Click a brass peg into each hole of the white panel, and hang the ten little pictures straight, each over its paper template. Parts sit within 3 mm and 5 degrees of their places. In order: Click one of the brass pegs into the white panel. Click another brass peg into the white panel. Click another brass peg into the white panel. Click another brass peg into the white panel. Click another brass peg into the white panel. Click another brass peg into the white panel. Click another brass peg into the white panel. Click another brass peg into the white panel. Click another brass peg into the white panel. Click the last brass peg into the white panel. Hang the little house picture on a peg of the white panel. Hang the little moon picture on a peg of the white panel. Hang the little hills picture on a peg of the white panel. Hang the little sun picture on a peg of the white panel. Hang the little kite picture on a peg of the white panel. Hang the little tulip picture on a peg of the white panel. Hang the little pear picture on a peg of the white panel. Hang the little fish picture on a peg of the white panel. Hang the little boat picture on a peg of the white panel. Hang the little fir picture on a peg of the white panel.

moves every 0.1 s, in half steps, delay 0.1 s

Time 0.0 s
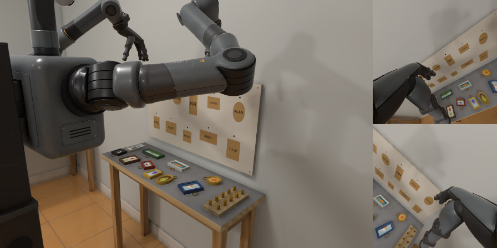C516 R528513489500600500561500579096t517487622i529606624m506607625r482607621e529513392 L444507532500600499439500421096t517513622i529394623m506393625r482393621e351502526

hold
B500500506
B500500521
R498500501 L498500501 B500500540
L494500502 B500500551
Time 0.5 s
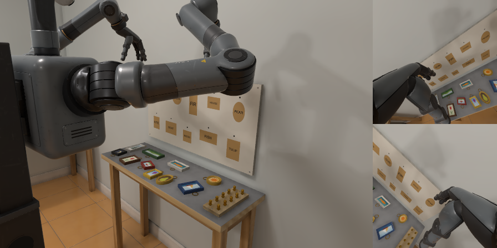C516 R526513493500600500558500581096t517487622i529606624m506607625r482607621e529513395 L440507533500600500442500419096t517513622i529394623m506393625r482393621e348502525

R492498506 L491500504 B500500549
B500500536
L503500498 B500500516
R510500493
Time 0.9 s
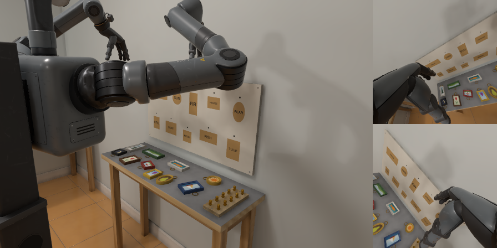C516 R511513510500600499547500588096t517487622i529606623m506607625r482607621e530513414 L421508539501600499453500412096t517513622i529394623m506393625r482393621e332502517

L511498495
hold
hold
hold
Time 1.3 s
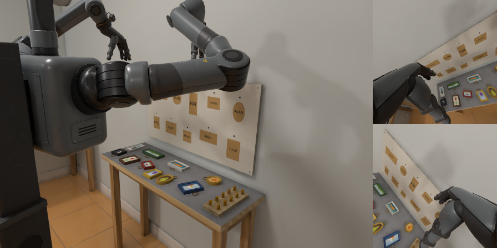C516 R514513508500600500547500588096t517487622i529606623m506607625r482607621e530513414 L424507538500600500452500412096t517513622i529394623m506393625r482393621e332502517

hold
hold
L503500498
hold
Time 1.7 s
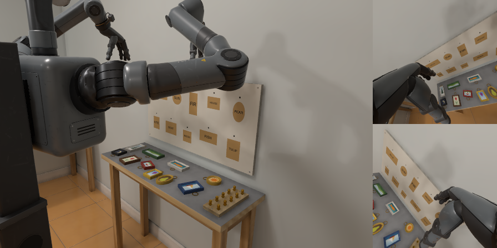C516 R513513508500600500547500588096t517487622i529606623m506607625r482607621e530513414 L423507538500600500452500412096t517513622i529394623m506393625r482393621e332502517

hold
Rr500499500
Rr502482501
Rr504452490
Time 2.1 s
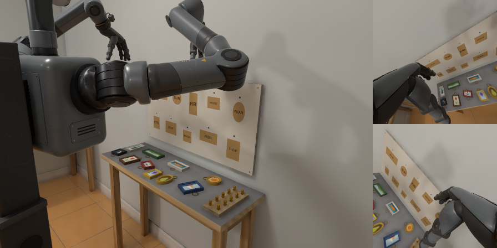C516 R513513509500600500547500588096t517487622i529606623m506607625r482607621e530513414 L423507538500600500452500412096t517513622i529394623m506393625r482393621e332502517

Rr505439462
Rr503457451
Rr501483463
Rr500497481
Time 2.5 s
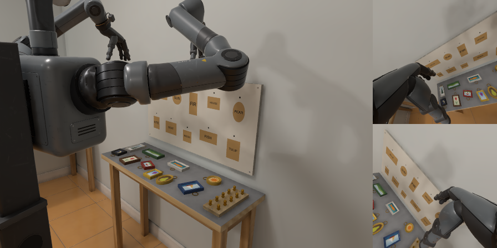C516 R513513509500600500547500588096t517487622i529606623m506607625r487541580e530513414 L423507538500600500452500412096t517513622i529394623m506393625r482393621e332502517

Rr500500492
R502502499t500502501i500498501m500498500r500500495
R508516497500496500500t500507502i499493501m500492500r500500498
R517534493502492499500t500511502i499489501m500488500
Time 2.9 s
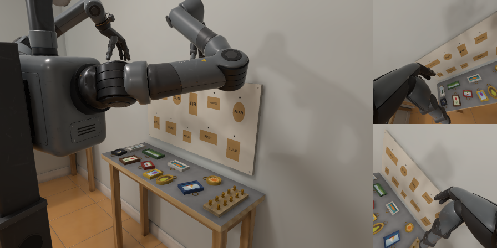C516 R513514509500600500547500588096t517488622i529605624m506606625r487540567e530513414 L423507538500600500452500412096t517513622i529394623m506393625r482393621e332502517

R531556488503490500500t500511501i499488500m500488500
R540576483503488500500t500512500i499489500m500488500
R546586481504486499500t500510500i499488500m500488500
R546590481504488499500t500510500i499488500m500488500
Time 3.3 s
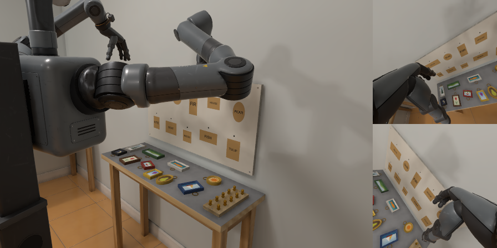C516 R519525506500600501540499591074t517501624i528591625m506592625r487540567e531517404 L423507538501600499452500412096t517513622i529394623m506393625r482393621e332502517

R546592481502490499500t500511500i499489500m500488500
R544592483502490499500t500510500i499488500m500488500
R544592483503490500500t500509500i499488500m500488500e491500447
R546590481503490500500t500509500i499488500m500488500
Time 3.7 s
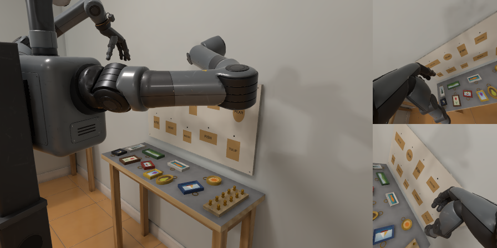C516 R529545502500600504532497595046t517514624i526576625m506576625r487540567e530521390 L423507538500600499452500412096t517513622i529394623m506393625r482393621e332502517

R546590481502492499500t500510500i499494500m500495500
R544592483502492499500t500511500i500496500m500495500
R544594483502492499500t500508498i500494498m500495498r500500499
R544592483502492499500t500501500i500498500m500498500r500501500
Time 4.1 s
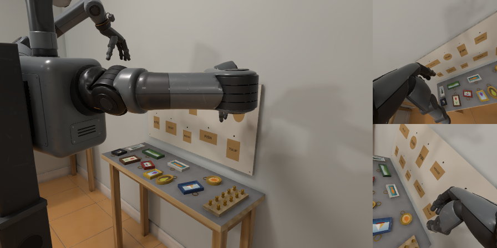C516 R540568498500600505525495597021t517527624i525565625m506565625r487540567e529522382 L423507538500600500452500412096t517513622i529394623m506393625r482393621e332502517

R544592483502492499500t500502499i500499500m500499500r500501500
R544592483503492500500t501515496i500494499m500494498r500500498
R544594483503492500500t500501500i500501500m500500501r500499500
R543594484502492499500t500498501m500502501
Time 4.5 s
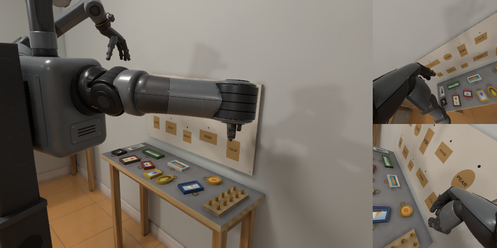C516 R550589494499600507519493598007t517536622i525559624m506560623r487541565e528528380 L423507538500600500452500412096t517513622i529394623m506393625r482393621e332502517

R541594485503490498500
R540594483503490498500m500501500
R540594483502490499500
R538594485502490499500
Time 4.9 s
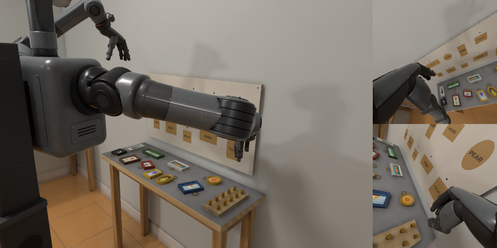C516 R559610490500600509511491599016t517531623i525564625m506564625r487540566e528538381 L423507538500600500452500412096t517513622i529394623m506393625r482393621e332502517

R535592487503490498500
R529590486503490498500
R520574490502492499500
R511552495502494499500
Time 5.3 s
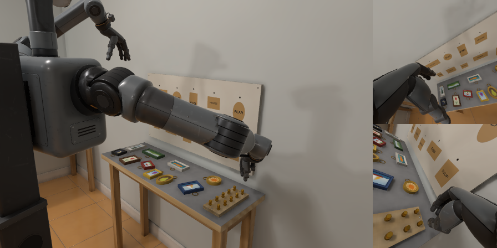C516 R566630487499599511504489599016t517531623i525564625m506564625r487540566e526550386 L423507538500600500452500412096t517513622i529394623m506393625r482393621e332502517

R506526498e495510514
hold
hold
hold
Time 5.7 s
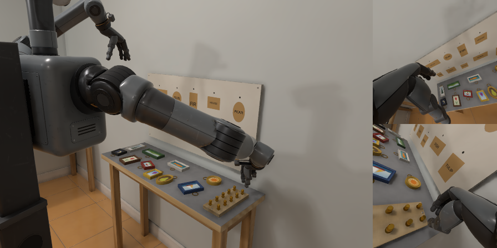C516 R567635487500599511502489599016t517531623i525564625m506564625r487540566e524554390 L423507538500600500452500412096t517513622i529394623m506393625r482393621e332501517

hold
R500500500
R497506500
R493518500499500498500
R488530501
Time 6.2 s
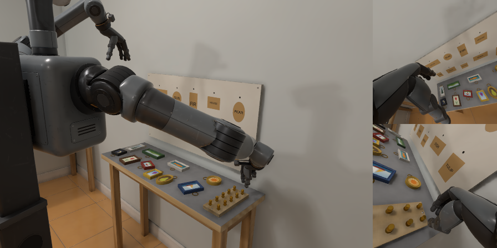C516 R567635487500599511502489599016t517531623i525564625m506564625r487540566e524554390 L423507538500600500452500412096t517513622i529394623m506393625r482393621e332502517

R488538501
R490540500
R496536501
R500526500
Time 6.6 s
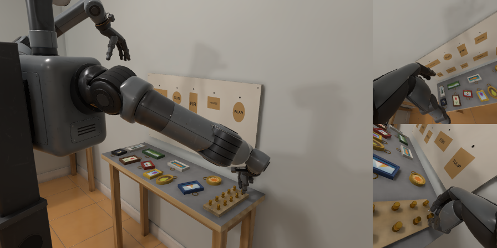C516 R564643487500599511502489599016t517531623i525564625m506564625r487540566e523558391 L423507538500600500452500412096t517513622i529394623m506393625r482393621e332502517

R500512500
hold
Rt499499500
hold
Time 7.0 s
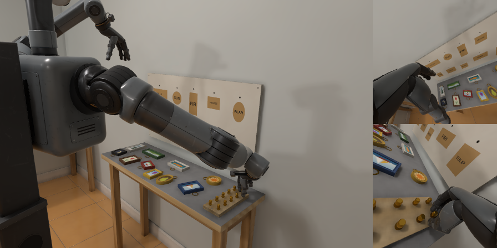C516 R564646487501599511502489599016t517531623i525564625m506564625r487540566e522560393 L423507538500600500452500412096t517513622i529394623m506393625r482393621e332502517

R500498500
R500490500
R500486500
hold
hold
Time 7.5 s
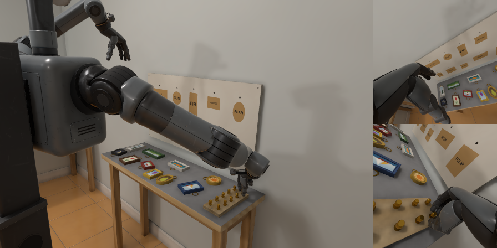C516 R564645487501599511502489599017t517530623i525564625m506564625r487540566e522559392 L423508538500600499452500412096t517513622i529394623m506393625r482393621e332502517

Rt500501500i500498500m500498500
Rt500504500i500495500m500495500
Rm500495500
Rt500504500i500495500m500495500
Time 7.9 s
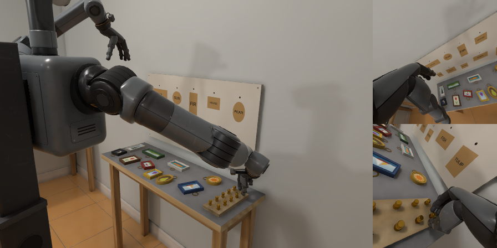C516 R564644487501599511502489599014t517531623i525562625m506561625r487540566e522559392 L423507538500600500452500412096t517513622i529394623m506393625r482393621e332502517

Rt500504500i500495500m500495500
Ri500495500m500495500
Rt501505499i500497499m500497499
Rt503523491i499489495m500490494r500501498
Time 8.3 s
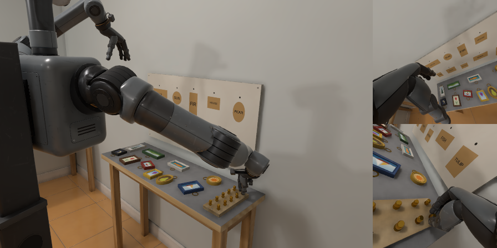C516 R564644487501599511502489599006t516534624i524557625m506556625r487540566e522559392 L423507538500600500452500412096t517513622i529394623m506393625r482393621e332502517

Rt506537480i499482491m500483489r500500497
Rt506541476i498479489m500481488r500500497
Ri498477489m500480488r500500497
Rt505537478i498476488r500500497
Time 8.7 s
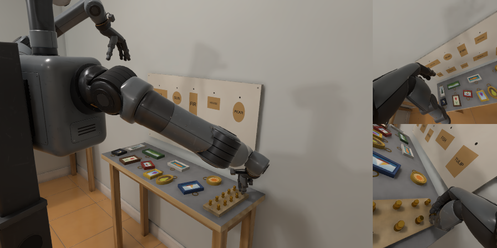C516 R564644487501599511502489599001t517539622i524557624m506555624r487540564e522559392 L423507538500600500452500412096t517513622i529394623m506393625r482393621e332502517

Rr500500497
Rt506536479r500500497
hold
Rr500501498
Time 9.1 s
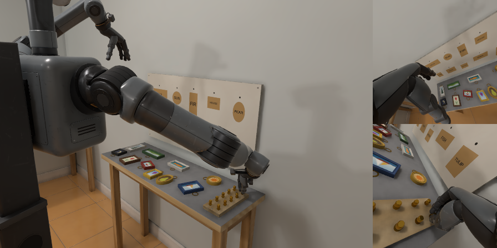C516 R564644487501599511502489599000t517539622i524557625m506555624r487540560e522559392 L423507538500600500452500412096t517513622i529394623m506393625r482393621e332502517

hold
R500498497
Rr500501498
hold
hold
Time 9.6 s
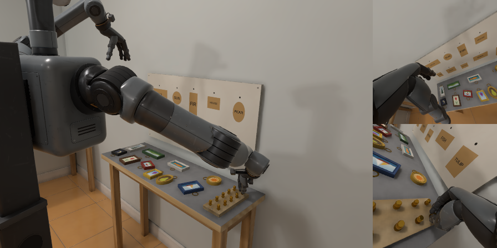C516 R564644487501599511502489599000t517539622i524557625m506555624r487541558e522559392 L423507538500600499452500412096t517513622i529394623m506393625r482393621e332502517

R500480497
R500464497
R495454494
R489450491503498498500
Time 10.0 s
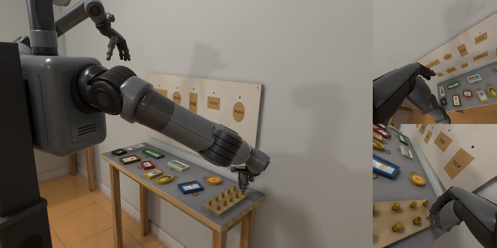C516 R565641487501599511502489599000t517539622i524557625m506555624r487542556e523557390 L423507538500600499452500412096t517513622i529394623m506393625r482393621e332502517

R481442487512498489500
R472436486520500480500
R469434488525500477500
R466434498528496477500 L499498498
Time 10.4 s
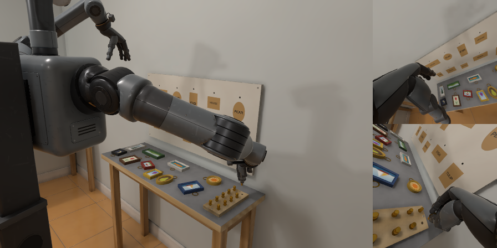C516 R561628485509598519500481598000t517539622i524557625m506555624r487542556e524548379 L424508538500600499452500412096t517513622i529394623m506393625r482393621e332502517

R465432503528496477500
R469428508528498477500
R477424509528498474500
R479420513528498474500t505536480i498475488r500501500
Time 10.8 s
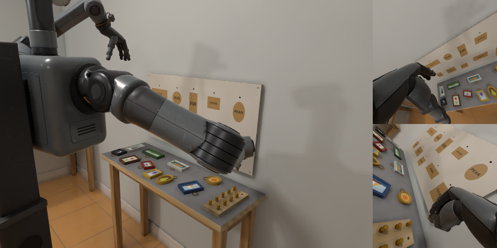C516 R555612486525589538493462592000t517539622i524557625m506555624r487542556e517552365 L423507538500600499452500412096t517513622i529394623m506393625r482393621e332502517

R481420514527500473500
R481420519526500474500
R484420522527500476500
R485420523527500473500
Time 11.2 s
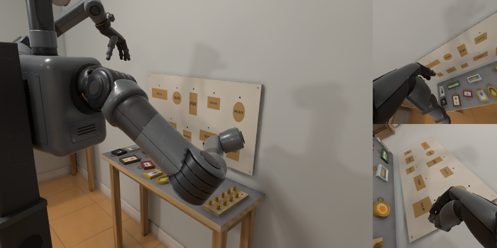C516 R551596489539575553485449584000t517539622i524556625m506555624r486543556e507565360 L423507538500600499452500412096t517513622i529394623m506393625r482393621e332502517

R487424527526500474500
R487424529526500474500
R490428530526500474500
R494432532527500473500
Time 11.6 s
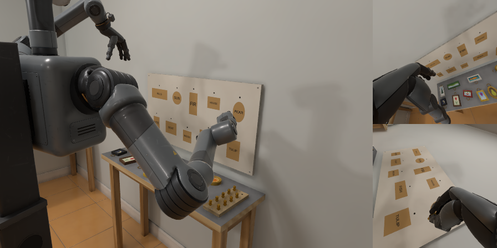C516 R548576496553552567472436572000t517539622i524556625m506555624r486543556e499576364 L423507538500600500452500412096t517513622i529394623m506393625r482393621e332502517

R496438532527500473500
R499442533526502474500
R502448533526502474500
R505456534526502474500
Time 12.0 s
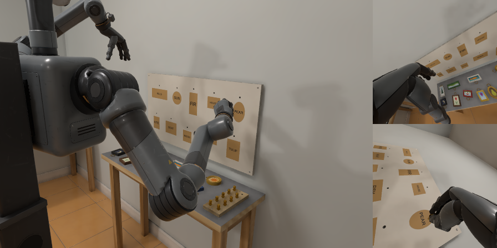C516 R548561503561526574459431559000t517539622i524556625m506555624r486543556e495584374 L423507538500600500452500412096t517513622i529394623m506393625r482393621e332502517

R509464533524502475500
R514470532522500476500
R520480530519500481500
R520488527512502489500
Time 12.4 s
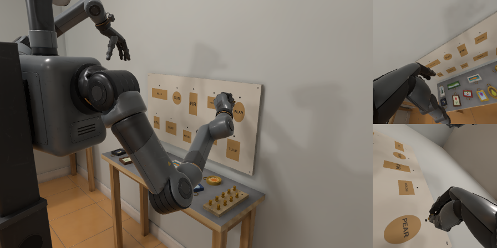C516 R550551510565500576446430546000t517539622i524556625m506555624r486543556e494588386 L423507538500600500452500412096t517513622i529394623m506393625r482393621e332502517

R512494516505502494500
hold
hold
hold
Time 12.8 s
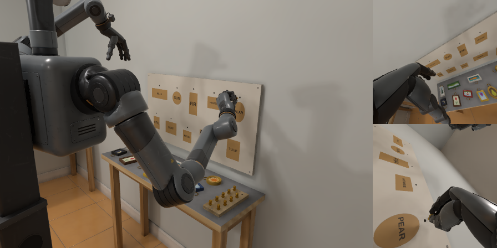C516 R552550514565492575442431543000t517539622i524556625m506555624r486543556e495588392 L423507538500600500452500412096t517513622i529394623m506393625r482393621e332502517

R513502511503490500500
R524502520506484498500
R527500520505488496500
R522500516
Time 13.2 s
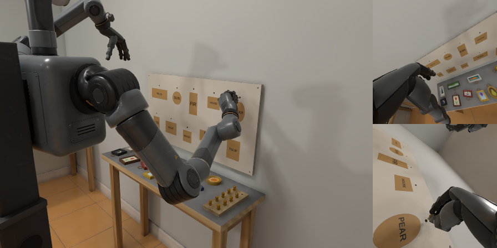C516 R555550516560490579439431538000t517539622i524556625m506555624r486543556e500585393 L423507538501600500452500412096t517513622i529394623m506393625r482393621e332502517

R511498509
hold
hold
hold
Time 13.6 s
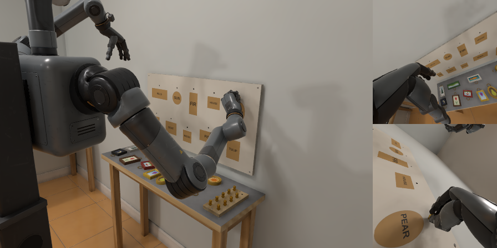C516 R557550519558489580437431536000t517539622i524556625m506555624r486543556e503583395 L423507538501600500452500412096t517513622i529394623m506393625r482393621e332502517

R508504507
R513506511
R513506511
Rt504535480i498475487
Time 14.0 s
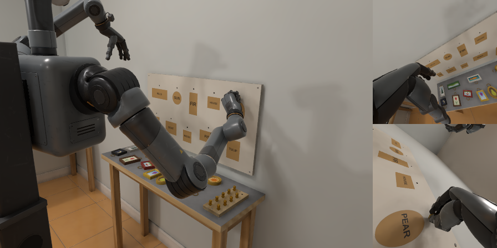C516 R557550519558488580437431536000t517539622i524556625m506555624r486543556e503583396 L423507537501600500452500412096t517513622i529394623m506393625r482393621e332502517

hold
hold
hold
R513504508
R525508517
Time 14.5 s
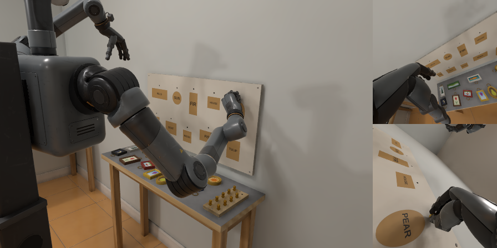C516 R558550519558488580437431535000t516539622i524556625m506555624r486543556e503582396 L423507538501600500452500412096t517513622i529394623m506393625r482393621e332502517

R538512525
R538512525t507537478i498478489
hold
hold
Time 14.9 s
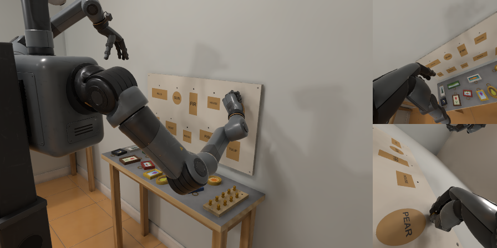C516 R559550520558487581436431534000t516541621i524557625m506555624r486543556e505581398 L422507537501600500452500412096t517513622i529394623m506393625r482393621e332502517

hold
R509504506498500501500t504523487i498478491m500489494
R500498500t501507498i499491498m500497499
R497498500500502500500t500497501i500498500m500502501
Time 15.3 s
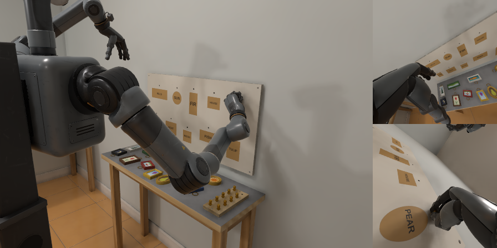C516 R560551521557488581437431535000t518546619i525562626m506550621r486543556e506581398 L423507537501600500452500412096t517513622i529394623m506393625r482393621e332502517

Rt499497500i500499499m500503500
Rt499497500i500500499m500503500
Rt499497500i500500499m500504500
R497500500t499492501i500503499m500510501r500499502
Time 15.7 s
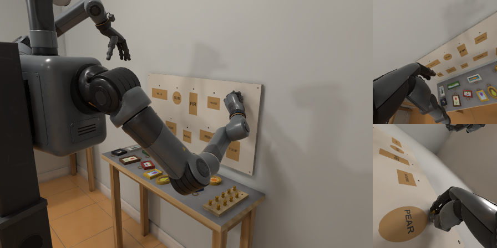C516 R560550521558488581437431535000t518543620i525564626m506551622r486543556e505581398 L423507538500600500452500412096t517513622i529394623m506393625r482393621e332502517

R495500496t499482503i501507499m500519503r500499505
R482500486t499476503i501508498m500524503r500499505e496504478
R471502474500498500500t499485504i500498499m500513503r500499505e490508465
R466504463498494501500t499500502i499493500m500498501r500499505e487506452
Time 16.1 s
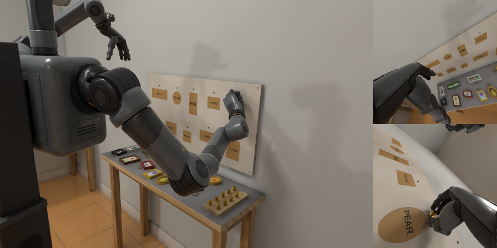C516 R559550520558488581437431535026t517528622i526571625m506569624r487542561e504582396 L423507538500600500452500412096t517513622i529394623m506393625r482393621e332502517

R464508457494490502500t500508500m500491500r500499504
R472518458485486503500m500492499r500499503
R481528464478482506500 L502500499
R490536473473482510500m500498500
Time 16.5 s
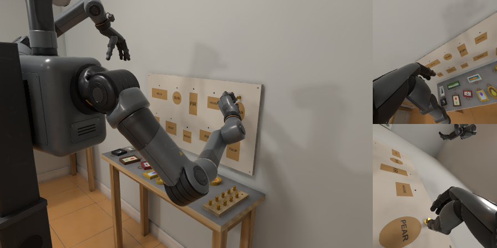C516 R551553511552494585436432535020t517528624i525564625m506565625r487540566e504580383 L423507538500600499452500412096t517513622i529394623m506393625r482393621e332502517

R496540478470484510500
R497542482468484511500 L498500501
R500544483468486511500
R503548483467490509500
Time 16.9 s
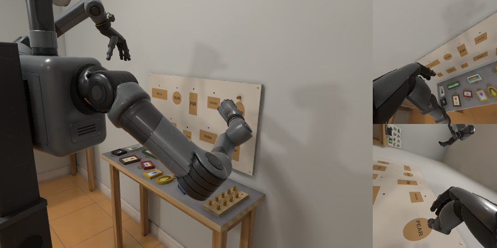C516 R549562506541517590436435541018t517530623i525564625m506564625r487540566e512567372 L423507538500600499452500412096t517513622i529394623m506393625r482393621e332502517

R504552485465492510500
R505554486467494512500
R507554490467496512500
R507556490467498512500
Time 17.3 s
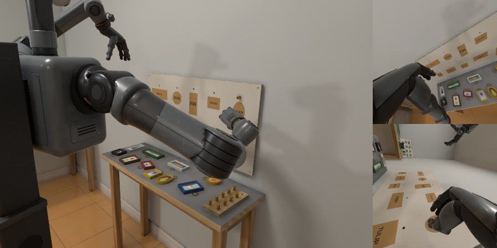C516 R550573503533539586438441551017t517530623i525564625m506564625r487540566e519553369 L423507538500600500452500412096t517513622i529394623m506393625r482393621e332502517

R510558490468500514500
R510560490469502515500
R511560492470506517500
R511562492469508518500
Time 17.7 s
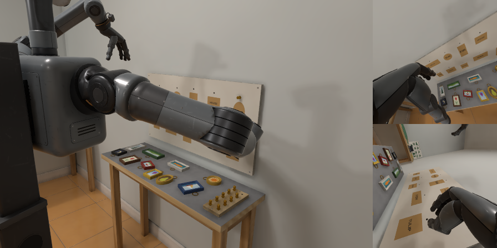C516 R551589500526565572444450566017t517530623i525564625m506563625r487540566e524542372 L423507538500600500452500412096t517513622i529394623m506393625r482393621e332502517

R512564493471510518500
R512562493471512518500
R511564495473512520500
R514562495474516519500
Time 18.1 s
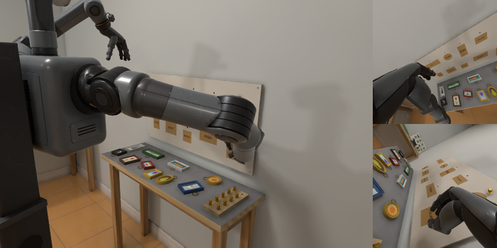C516 R554604497520582553455459580017t517530623i525564625m506563625r487540566e527537379 L423507538500600500452500412096t517513622i529394623m506393625r482393621e332502517

R512562496477518519500
R510558497479518518500
R510558497479520518500
R509556499479522518500
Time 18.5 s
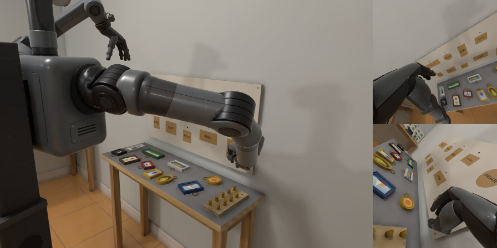C516 R556618496513593535472470591017t517530623i525564625m506563625r487540566e529537387 L423507538500600500452500412096t517513622i529394623m506393625r482393621e332502517

R507554500479522518500
R507550500480522517500
R507548500483522515500
R506542501485518511500
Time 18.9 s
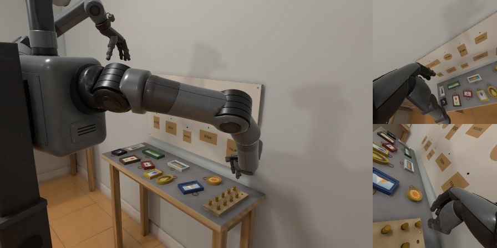C516 R558629495505598520488481597017t517530623i525564625m506563625r487540566e530537397 L423507538500600500452500412096t517513622i529394623m506393625r482393621e332502517

R503534500490512507500
R503518500
R502506499500502500500
hold
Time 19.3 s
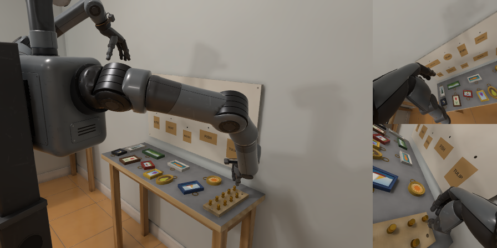C516 R559637495500599511501489599017t517530623i525564625m506563625r487540566e530539402 L423507538500600500452500412096t517513622i529394623m506393625r482393621e332502517

R497500500
R497502500
R494510499
R490520500
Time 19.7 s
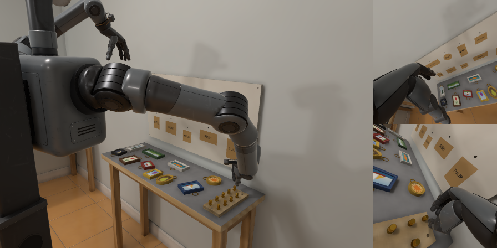C516 R558638495500599511501489599017t517530623i525564625m506563625r487540566e530539402 L423507538500600500452500412096t517513622i529394623m506393625r482393621e332502517

R489528498
R493532498
R497530500
R500524500
